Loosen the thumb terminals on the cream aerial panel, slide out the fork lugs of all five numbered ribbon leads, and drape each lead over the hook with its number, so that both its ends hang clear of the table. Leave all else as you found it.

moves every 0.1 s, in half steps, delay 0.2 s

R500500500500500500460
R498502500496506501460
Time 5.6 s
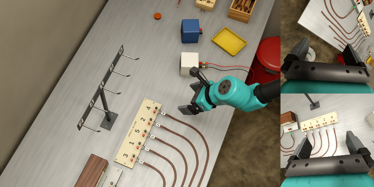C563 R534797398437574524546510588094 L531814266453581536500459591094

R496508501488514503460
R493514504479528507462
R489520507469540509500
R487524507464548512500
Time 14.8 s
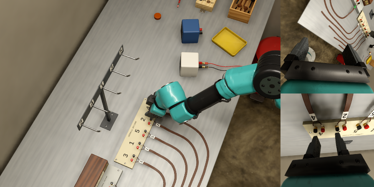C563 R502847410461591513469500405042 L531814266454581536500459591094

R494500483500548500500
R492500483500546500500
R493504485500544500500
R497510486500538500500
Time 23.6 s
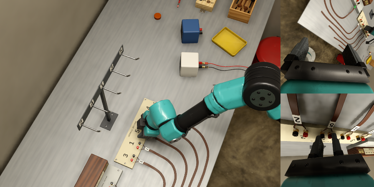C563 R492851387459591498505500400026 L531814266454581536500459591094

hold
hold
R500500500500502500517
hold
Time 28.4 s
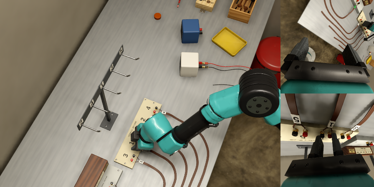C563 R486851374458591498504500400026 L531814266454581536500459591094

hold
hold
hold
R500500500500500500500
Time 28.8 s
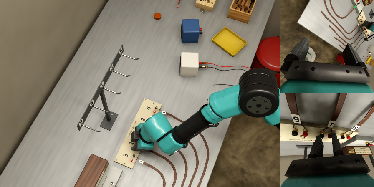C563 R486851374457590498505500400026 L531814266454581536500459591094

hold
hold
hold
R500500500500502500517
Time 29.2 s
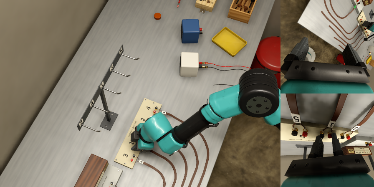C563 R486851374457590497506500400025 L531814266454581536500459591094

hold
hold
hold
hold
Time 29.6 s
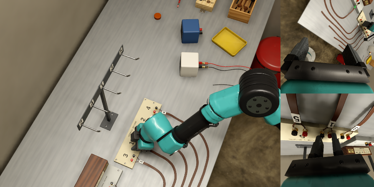C563 R486851374457590497506500400025 L531814266454581536500459591094

hold
hold
hold
R500496500500502500500
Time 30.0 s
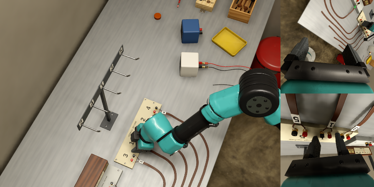C563 R486851374457590498506500400042 L531814266453581536500459591094

R500484502500506498500
R500472502500510498500
R497476497500518500500
R494488491502530502500
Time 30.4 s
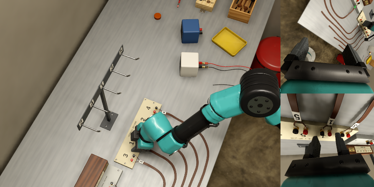C563 R486849374458591499502500400042 L531814266454581536500459591094

R491496488502538502500
R492500483500544502500
R492500481500548502500
R492500481500550500500
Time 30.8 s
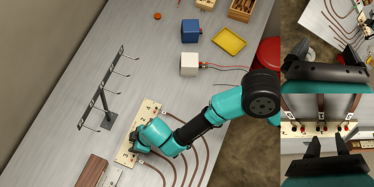C563 R485846372458590510479501402042 L531814266454581536500459591094

R492500483500550500500
R492500481500550502500
R492502481500550502500
R494504481500548500500
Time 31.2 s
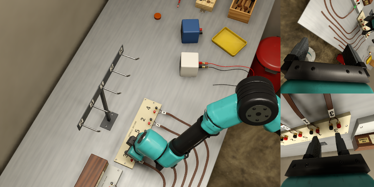C563 R483846368464590524444500417042 L531814266453581536500459591094

R494510485500538500500
R498522490500520500500
R500526498
R500518500
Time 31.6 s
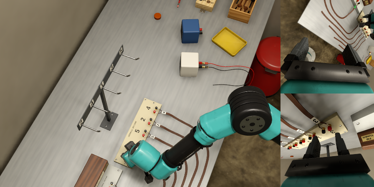C563 R482848365473590534421500438042 L531814266453581536500459591094

R500506500502496500460
R500500500500494500460
R500500500500494500460
R498498500500494500500
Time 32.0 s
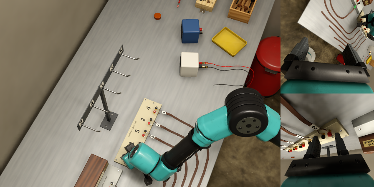C563 R482851364473590535421500438036 L531814266453581536500459591094

R500500500500488500500
R498500498500474500500
R498500498500462500500
R499500496500458500500
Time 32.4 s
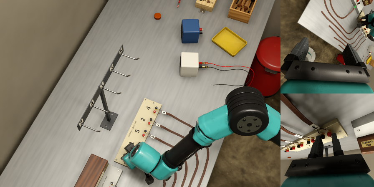C563 R481851364470590532426500433026 L531814266454581536500459591094

R499500496500456500500
R499500496500456500500
R500500498500458500500
R500500498500458500500
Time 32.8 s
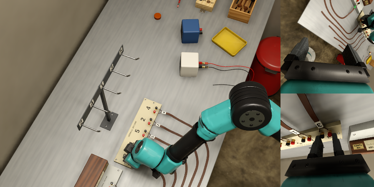C563 R481851363462590522449500414028 L531814266454581536500459591094

R500500498500458500500
R500500498500460498500
R502500498500460498500
R500500498500464500500
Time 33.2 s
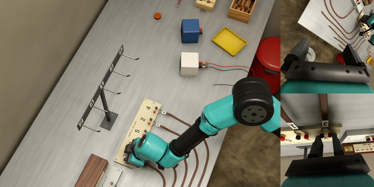C563 R480851362457590509478500402027 L531814266453581536500459591094

R500500500500470502500
hold
hold
hold
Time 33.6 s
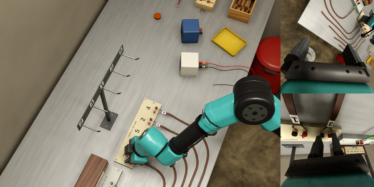C563 R480851362455589498503500400026 L531814266453581536500459591094

hold
R501498504500502498516
R501496504
R500494502
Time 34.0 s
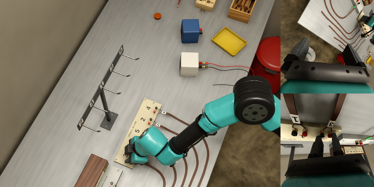C563 R480851362455589498504500400026 L531814266454581536500459591094

R502490500
R503474497 L500500500
R507458496502502500486
R515452494504510499500
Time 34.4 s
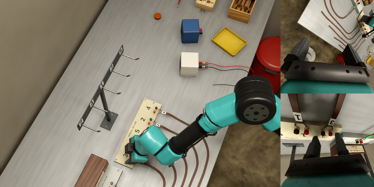C563 R481849362456590498503500400042 L531814266454581536500459591094

R523454493506518499500 L500500500
R525472492506524501500
R521496495505528505500
R521510495506530509500
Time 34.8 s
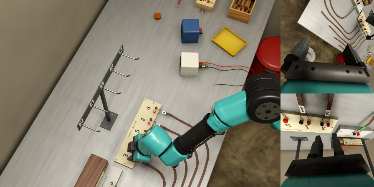C563 R484839361456590505493503400028 L531814266454581536500459591094

R523514493505532511500
R521516493502532516500
R519520494499528521500
R513528495497520521500
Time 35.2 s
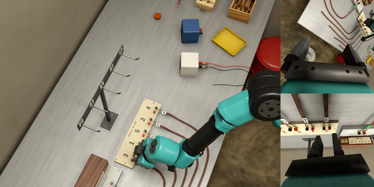C563 R489841359453586519470505405028 L531814266454581536500459591094

R502538500498510511500
R493544504
R490540502
R493528504
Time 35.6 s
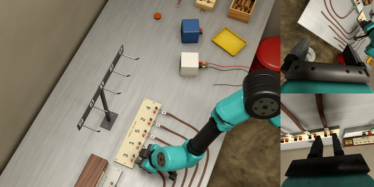C563 R491848359447581525458501409028 L531814266454581536500459591094

R498514500
hold
R500500500
hold
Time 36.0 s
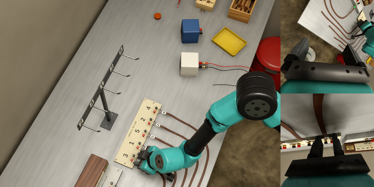C563 R490853359447581525458500409028 L531814266453581536500459591094

R500500500498500500472
hold
hold
hold
hold
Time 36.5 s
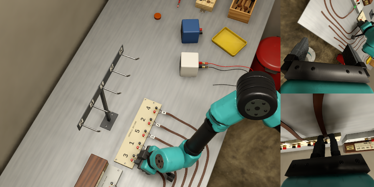C563 R490853359447581524458500409012 L531814266454581536500459591094

R500500500500500498500
R502500500499500496500
R506500499
R509500496500500498500
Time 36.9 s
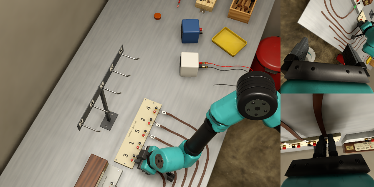C563 R490853359447582524458500409009 L531814266454581536500459591094

R509500496
R509500496
R509500496
R507500496
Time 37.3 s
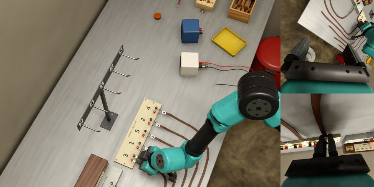C563 R492853358448582524458500409009 L531814266454581536500459591094

hold
hold
hold
R508486498496506501500
R517470494493510504500
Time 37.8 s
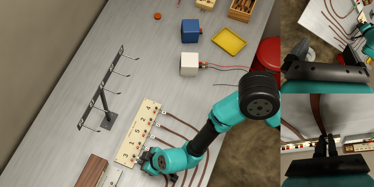C563 R493853358448582523458500409009 L531814266454581536500459591094

R528452489489516507500
R538434487487522507500
R543418490484526510500
R542412497480530511500
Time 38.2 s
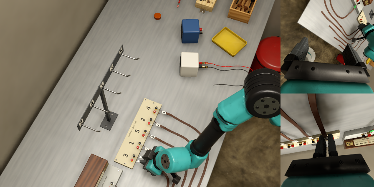C563 R497847357448582523452494412009 L531814266454581536500459591094

R535406510478532511500
R524406523478532511500
R514408536478534513500
R508406543478536513500
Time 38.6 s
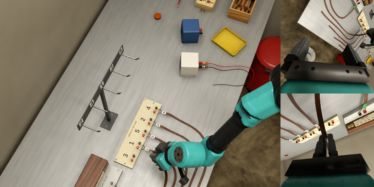C563 R505827356446581523435478427009 L531814266454581536500459591094

R505408548478534513500
R505410548478534513500
R505410550478534511500
R501410551478534511500
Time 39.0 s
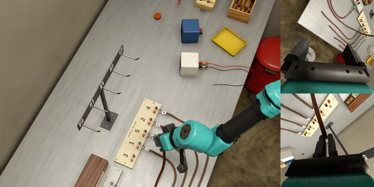C563 R508807365444580523423460451009 L531814266454581536500459591094

R493416559478536513500
R485428567478534513500
R475438580478534513500
R468452583480532513500
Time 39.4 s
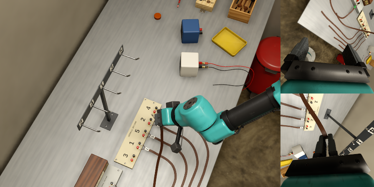C563 R508788377443579524418447480009 L531814266454581536500459591094

R458466587480530511500
R454474588482528510500
R455482582486526509500
R460484577488524509500
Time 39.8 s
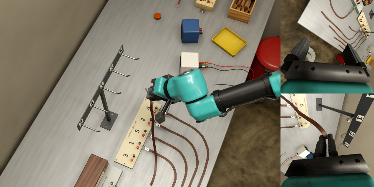C563 R501776395442578524422438510009 L531814266453581536500459591094

R468488559489518507500
R478492540493512504500
R489496517
hold
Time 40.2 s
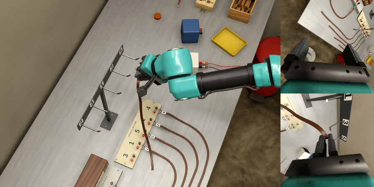C563 R492773411442577526429436530009 L531814266453581536500459591094

hold
hold
R485500507
R467500516
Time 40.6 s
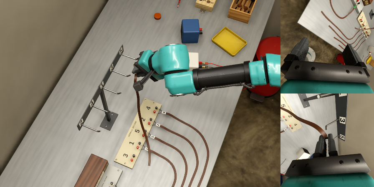C563 R491773413442577527430436532009 L531814266453581536500459591094

R449504526
R442506532500500502500
R461524536
R487538534
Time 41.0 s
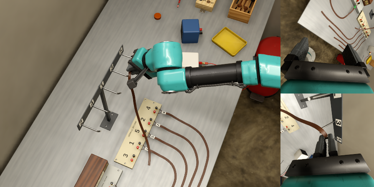C563 R484773416442577526430436532009 L531814266453581536500459591094

R504548520
R513554503
R532548487500500498500
R548542479499500496500
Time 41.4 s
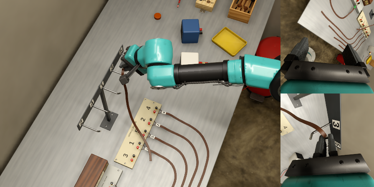C563 R480780423441576527430436532009 L531814266453581536500459591094

R550546476499498494500
R540562479500496492500
R527578484502494491500
R514590491502492491500
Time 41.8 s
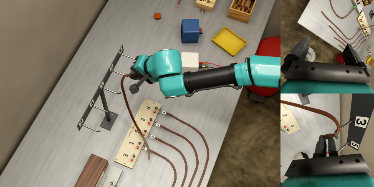C563 R488791419443578526429437532009 L531814266454581536500459591094

R502596498500492492500
R496596499501494494500
R494592501501496494500
R492586502501494494500
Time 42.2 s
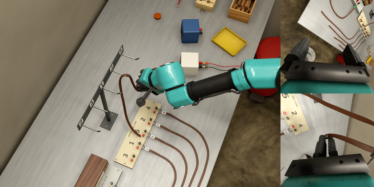C563 R492809417447581524423442527009 L531814266454581536500459591094

R495570503
R496546501500498498500
R498520500
hold
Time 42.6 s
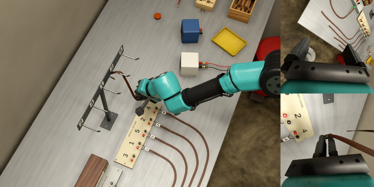C563 R490828417450583523420445524009 L531814266453581536500459591094

R500500500
R500500500
hold
R502500500500500500519
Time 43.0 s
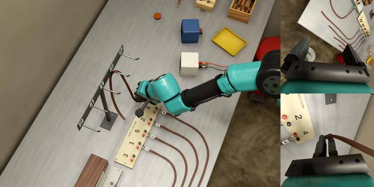C563 R490831417450584522420445524009 L531814266453581536500459591094

R502500500
R504500499
R503500497
R507498496
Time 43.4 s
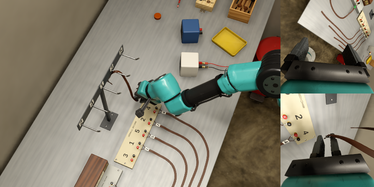C563 R490831417450584522420445524023 L531814266454581536500459591094

R519498492
R533496482502498498500
R550496466505492497500
R552500451513480495500
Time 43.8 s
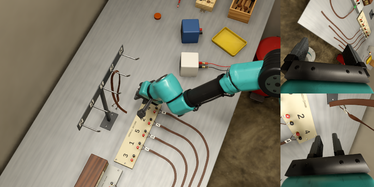C563 R493830416450584522420445524028 L531814266454581536500459591094

R531512440524460490500
R505522431534446486500
R494526428538440485500
R492524428537440483500
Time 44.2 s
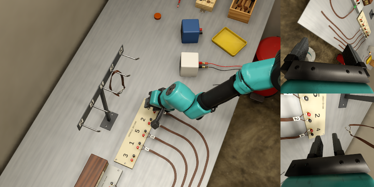C563 R502831406450583523415448504028 L531814266454581536500459591094

R492524430537440483500
R492524430538440485500
R490524430538440485500
R490524430535442484500
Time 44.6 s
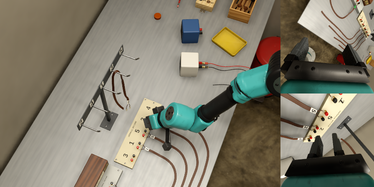C563 R500836390449582525420465452028 L531814266454581536500459591094

R490526439534448486500
R490530449528456489500
R489540472517474492500
R490544490507488496500
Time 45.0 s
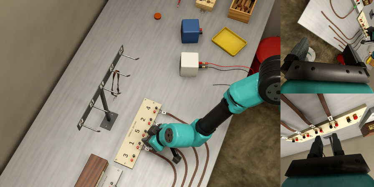C563 R498842375447581525447491416028 L531814266453581536500459591094

R492544500
R493536504
R495518503
hold
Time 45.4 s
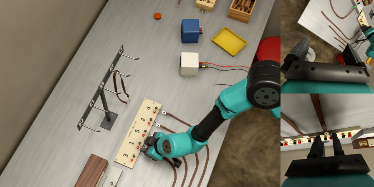C563 R496851372447581525458501409028 L531814266453581536500459591094

hold
hold
R500500500500500500472
hold
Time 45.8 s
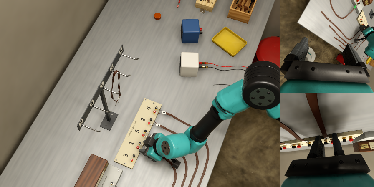C563 R496853372447581525458500409028 L531814266453581536500459591094

hold
hold
hold
R502500500498500498500
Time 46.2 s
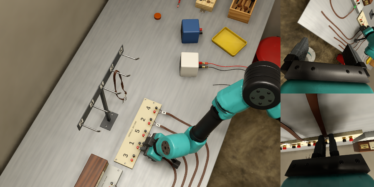C563 R496853372447581525458500409010 L531814266453581536500459591094

R502500500497500497500
R506500499499500496500
R507500496
R509500496500500498500
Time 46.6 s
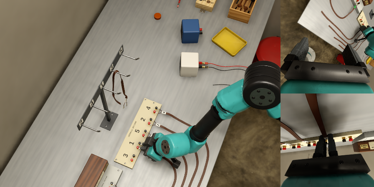C563 R496853372447582524458499409009 L531814266454581536500459591094

R509500496
R509500496
R509500496
hold
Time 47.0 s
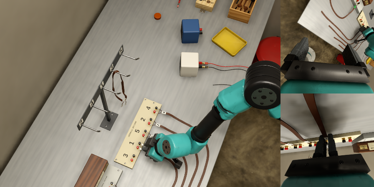C563 R498853371449583524458500409009 L531814266454581536500459591094

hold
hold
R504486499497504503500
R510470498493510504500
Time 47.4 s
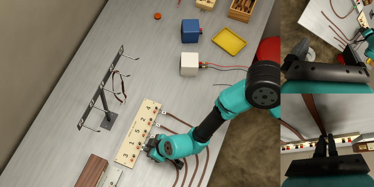C563 R499853371449583524458500409009 L531814266454581536500459591094

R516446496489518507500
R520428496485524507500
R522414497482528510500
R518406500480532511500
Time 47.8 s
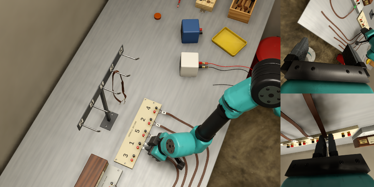C563 R501846370448582523452494413010 L531814266454581536500459591094

R515402503478534511500
R510402508476534514500
R506400515476536514500
R502400518476536514500
